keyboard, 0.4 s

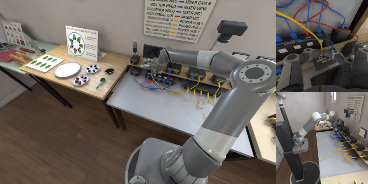R 126 559 691, -20 84 51, -85 -41 33, 4, tips 0 -15 158, 30 102 173, 0 12 161, -30 101 173. Base. Head 16 52. Camera 700, 0 79 62, 100 0 0

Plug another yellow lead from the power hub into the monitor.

> d1 f18 w5 i3 e2 j2 x4 thumb 0 2 -1 index 0 -1 0 middle 0 -2 -2 ring 0 -2 1
